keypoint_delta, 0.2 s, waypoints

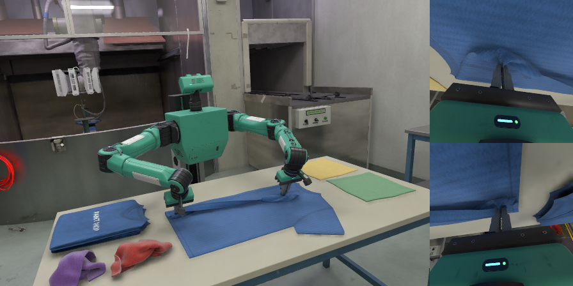R -198 543 1109, -21 81 54, -93 0 -36, 3. L 272 538 1205, -16 90 40, -94 0 -35, 4. Base. Camera 1383, -2 23 97, 100 7 0

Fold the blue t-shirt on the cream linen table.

R499495505495499498503499501 L498488507504501501496501498
